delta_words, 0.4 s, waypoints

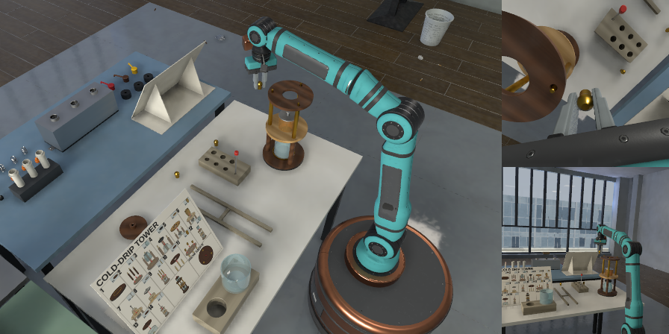R 53 950 1257, 0 100 0, -95 0 -32, 21. Base. Camera 1340, 2 75 66, 100 -2 0

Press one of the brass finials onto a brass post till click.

R right 51 up 14 away 3 tipaway 0 close 11 B500500500
